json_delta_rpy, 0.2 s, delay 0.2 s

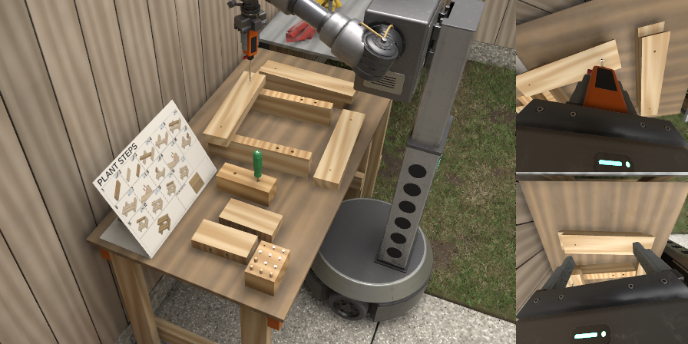R 427 -289 314, 0 0 -100, -97 -23 0, 106. L 571 -24 284, 1 1 -100, -45 -89 -1, 42. Base. Camera -182 1547 1338, 30 -65 -70, -91 -42 0

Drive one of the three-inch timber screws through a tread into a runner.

{"left": {"position": {"x": 0.4, "y": -0.5, "z": -1.0}, "grip": 0.23}}
